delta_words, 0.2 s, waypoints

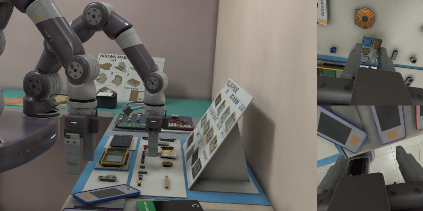R -168 333 964, 0 100 0, -18 0 -98, 94. L 2 400 1306, 1 100 0, -5 0 -100, 33. Base. Camera 455, 1 19 98, 100 -5 0

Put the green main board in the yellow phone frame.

R right 0 tipaway 0 L left 38 up 2 away 32 ccw 1 tipleft 1 close 2 B500500500
